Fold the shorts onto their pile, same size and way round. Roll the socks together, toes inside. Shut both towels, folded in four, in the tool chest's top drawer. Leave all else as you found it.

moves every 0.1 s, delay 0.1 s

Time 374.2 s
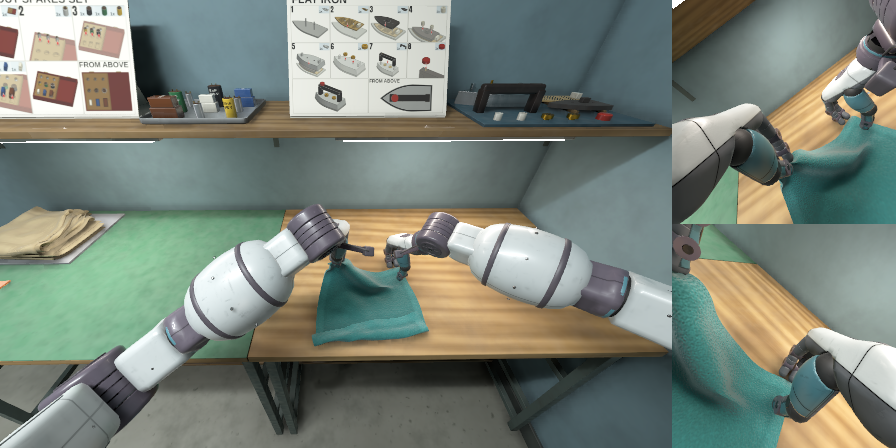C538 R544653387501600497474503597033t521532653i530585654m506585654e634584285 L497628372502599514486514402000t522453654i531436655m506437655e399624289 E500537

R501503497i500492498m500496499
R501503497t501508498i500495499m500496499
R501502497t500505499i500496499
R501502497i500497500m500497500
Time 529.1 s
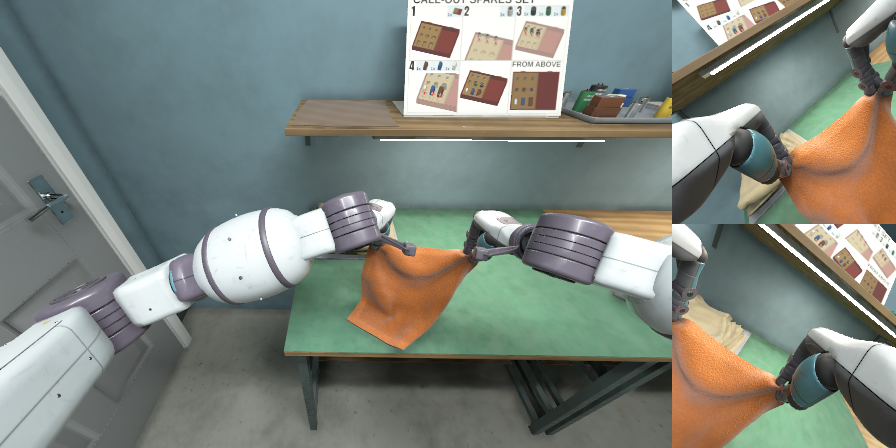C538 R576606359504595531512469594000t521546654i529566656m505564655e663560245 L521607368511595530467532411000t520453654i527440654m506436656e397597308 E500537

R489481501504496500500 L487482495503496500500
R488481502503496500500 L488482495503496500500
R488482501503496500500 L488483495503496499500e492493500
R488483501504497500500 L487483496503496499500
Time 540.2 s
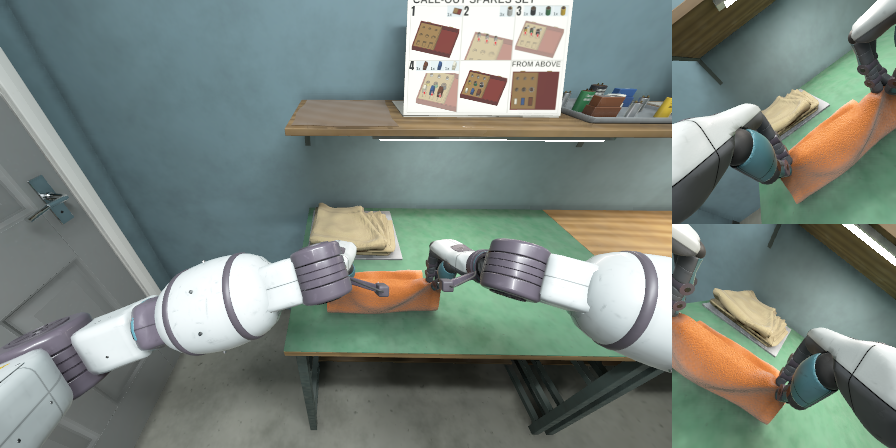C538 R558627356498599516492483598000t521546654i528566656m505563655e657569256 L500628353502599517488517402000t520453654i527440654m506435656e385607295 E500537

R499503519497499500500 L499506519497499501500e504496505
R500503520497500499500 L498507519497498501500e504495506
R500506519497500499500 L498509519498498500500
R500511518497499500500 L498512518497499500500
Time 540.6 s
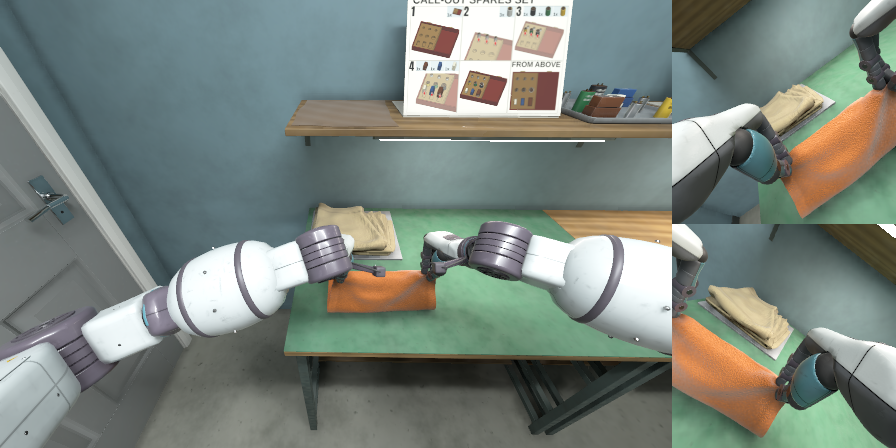C538 R557629365499599512491488599000t521546654i528566656m505563655e653572263 L499632363501599512490512401000t520453654i527440654m506435656e388606298 E500537

R499513517498499500500 L498512518497499500500
R500513517498500500500e492503513 L499512518498499500500
R499513517497500500500 L499513517498499500500
R500512517497499499500 L498513517497499500500
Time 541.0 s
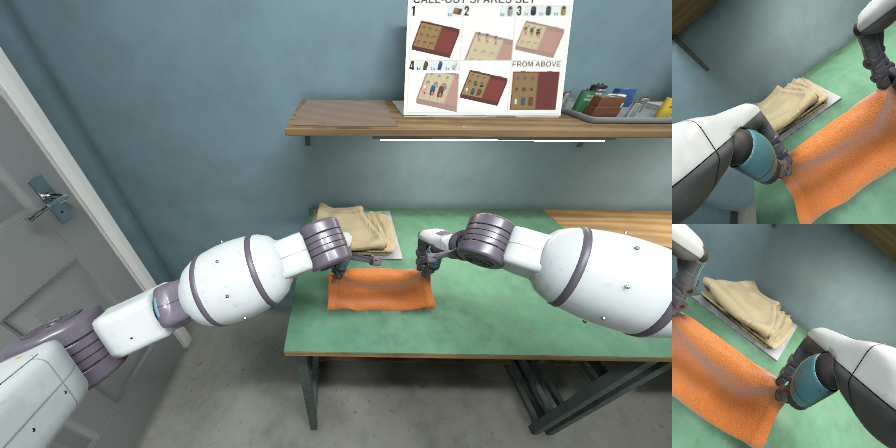C538 R557635373499600507490493599000t521546654i528566656m505563655e649573269 L498637370500600507492507401000t520453654i527440654m506435656e390606299 E500537

R500513514498499499500 L499513514
R500513511499500500500 L499512511499499500500e503500501
R500513509499500500500 L499512509499499500500e502500501
R499512508499500500500 L500511509499499500500e503501501
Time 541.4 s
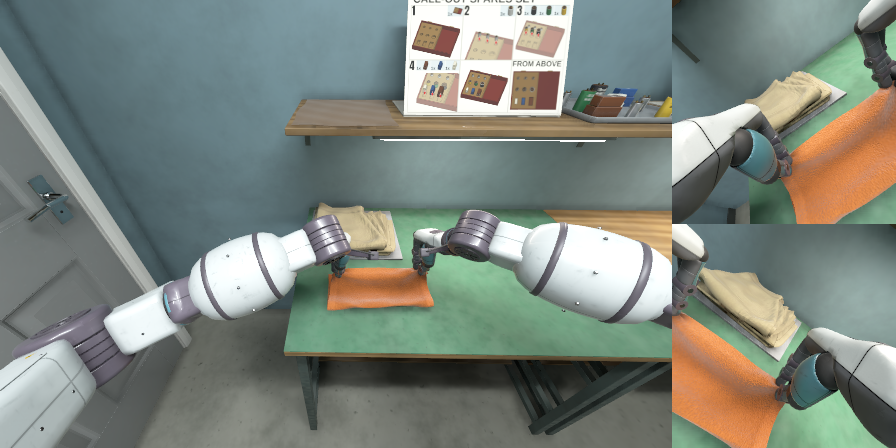C538 R557640378500600504489496599000t521545654i528566656m505563655e647575272 L498642375500600504493504400000t520453654i527441654m506435656e392607299 E500537

R500513509499500500500 L500513508498500500500
R500512509499500500500 L500512508
R500511506499500500500 L499512506499500500500
R500509502499500500500 L500510503
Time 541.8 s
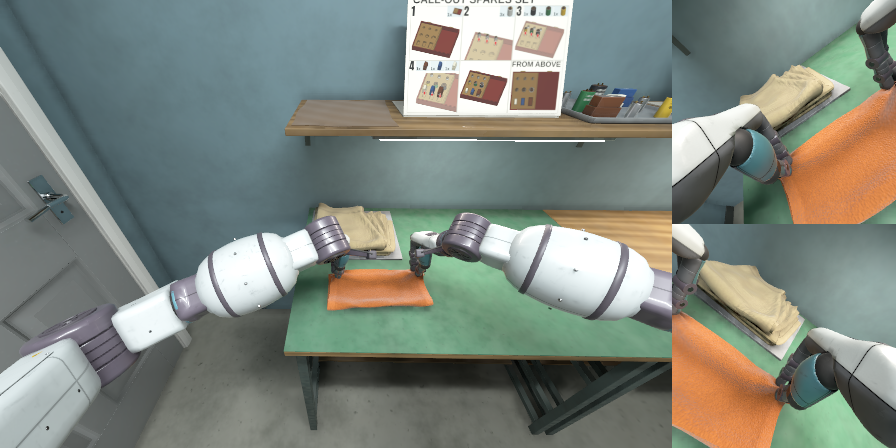C538 R557645381500600502489498599000t521545654i528566656m505563655e644578275 L497648379500600502493502400000t520453654i527441654m506435656e393608300 E500537

R501509501 L500509501499499500500
R500509501499500500500 L500509501
R500506501 L500506501
hold
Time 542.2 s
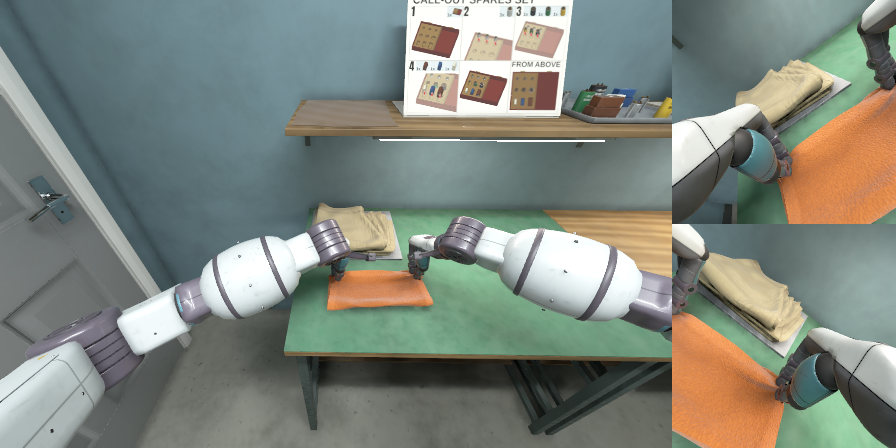C538 R557649382500600500489500599000t521545654i528566656m505563655e643579276 L498652380500600500494500400000t519453654i527441654m506436656e394609299 E500537

hold
L499504500
Ri500481493
R500501502t502518493i501488495m501498497 L499503502t504482493i501506497m501505496
R499501503t501504497i501501498m500507499 L499503503t502497498i501493501m500495498
R499500504t500495499i501511500m500512500 L499503504t502508499i501488500m500488499
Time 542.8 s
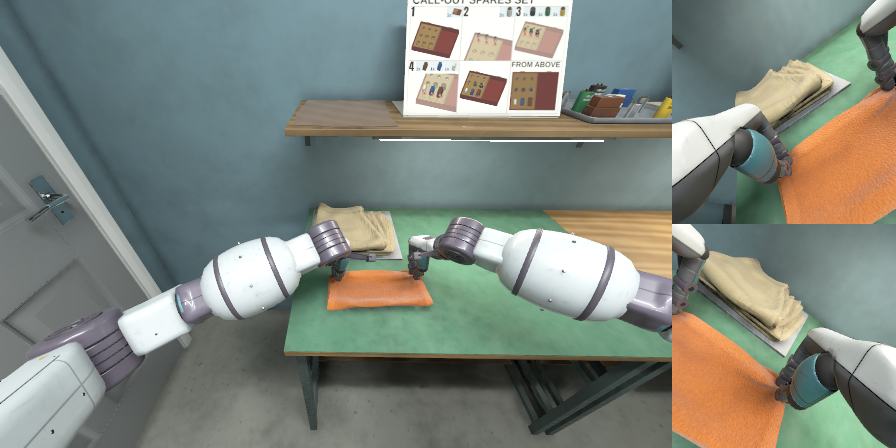C538 R557650383500600500489500599000t522544654i529564655m506563654e642580277 L498652381500600500494500400000t520453654i528440653m506435656e395609300 E500537

Rt500494499i500514499m500514501 L499503504t502510500i501485502m500488499
R500499503t500492501i500513499m500511501 L500500503i502485501m500491500
R500500503t500499500i500502499m500501500 L500499503t500501500i502489501m500501500
R499499503t500499500i500501500m500501500 Lt500501500i502490500m500500501
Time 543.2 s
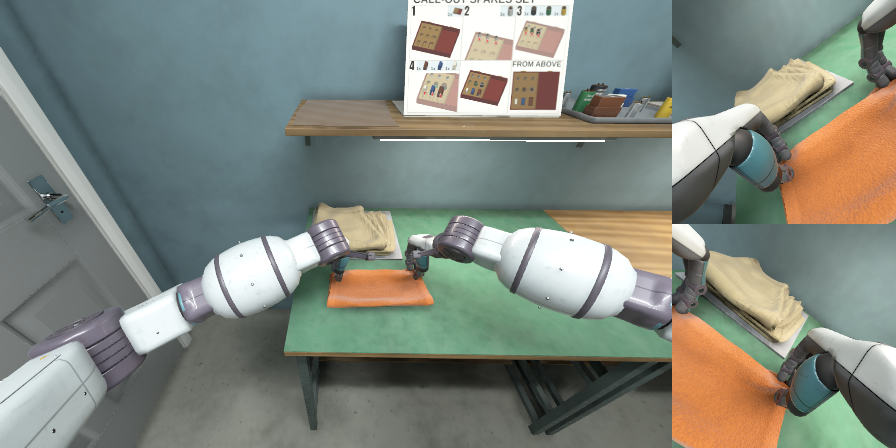C538 R557650384500600500489500599017t521540653i530577655m506577654e642580277 L497652382500600500494500400015t522460653i529427655m506423654e395609299 E500537

R499500502t500496500i500502500m500503500 L501500502t500503500i500494500m500497500
R500500502t500492500i500507500m500508500 L501500503t500508500i499494500m500492500
R500500502t500491500i500508500m500508500 L500499503t500509500i499495500m500491499
R500499503 L500499502m500493500
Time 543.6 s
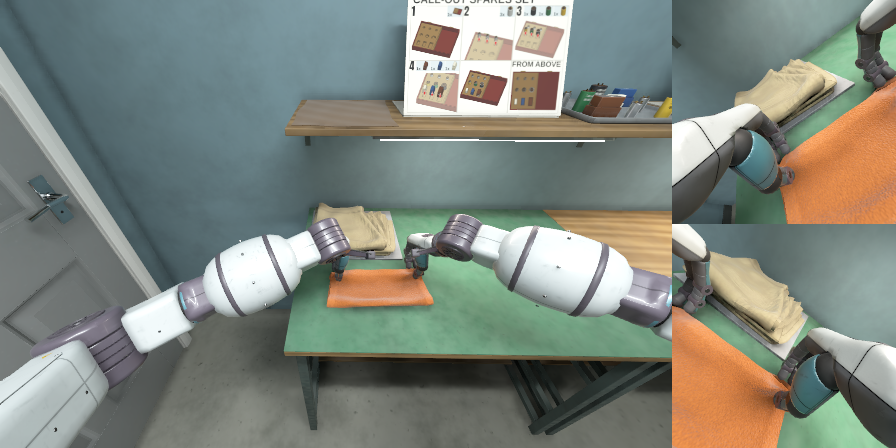C538 R557650385500600500489500599024t521536653i530580654m506581654e642580278 L498652383500600500494500400025t521464653i530417654m506420655e396609300 E500537

R500499503m500503500 L500499502i500498500
L500499502
R500499502t500499500i500501500m500501500 L500499502t500501500m500499500
R500495501t500498500i500502500m500502500 L500496502t500502500i500498500m500498500
